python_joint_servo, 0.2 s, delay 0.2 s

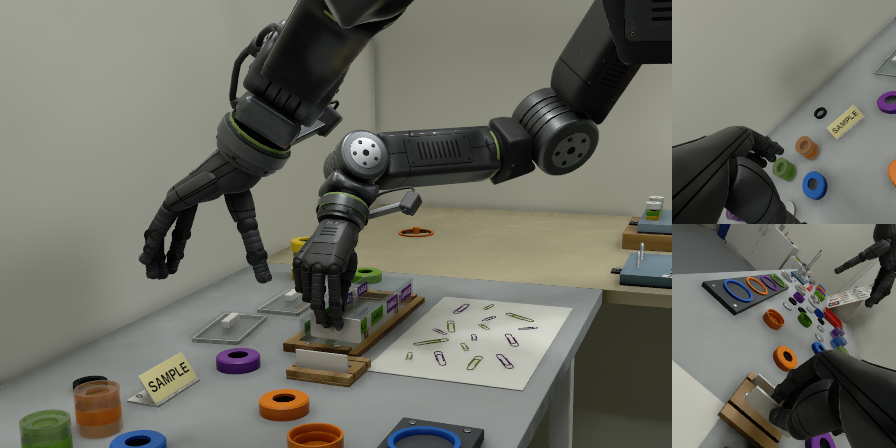R joints 28 14 -52 82 59 -63 -50, 431 46 59, 0 4 -100, 2 100 4, 0, tips 13 35 104, 20 46 105, 5 45 105, -8 33 52, -18 33 47. L joints 60 78 -90 125 31 -51 70, 440 301 182, 0 0 -100, -100 0 0, 81, tips 13 10 103, 18 -89 104, 3 -90 105, -11 -90 102, -24 -88 86. Torso joints 856. Camera 16 1004 385, 39 -90 -20, -92 -39 -3
right.servo_j([0.487, 0.240, -0.902, 1.439, 1.025, -1.092, -0.868])
right.gripper.move(0.000)
right.move_thumb(0.013, 0.035, 0.104)
right.move_index(0.020, 0.046, 0.105)
right.move_middle(0.005, 0.045, 0.105)
right.move_ring(-0.008, 0.033, 0.052)
right.move_little(-0.018, 0.033, 0.047)
left.servo_j([1.052, 1.365, -1.570, 2.183, 0.534, -0.892, 1.215])
left.gripper.move(0.081)
left.move_thumb(0.013, 0.010, 0.103)
left.move_index(0.018, -0.089, 0.104)
left.move_middle(0.003, -0.090, 0.105)
left.move_ring(-0.011, -0.090, 0.102)
left.move_little(-0.024, -0.088, 0.086)
torso.move(0.856)

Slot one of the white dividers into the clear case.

right.servo_j([0.499, 0.252, -0.897, 1.491, 1.023, -1.128, -0.827])
right.move_thumb(0.015, 0.048, 0.098)
right.move_index(0.019, 0.039, 0.103)
right.move_middle(0.004, 0.039, 0.102)
right.move_ring(-0.008, 0.033, 0.049)
right.move_little(-0.018, 0.033, 0.044)
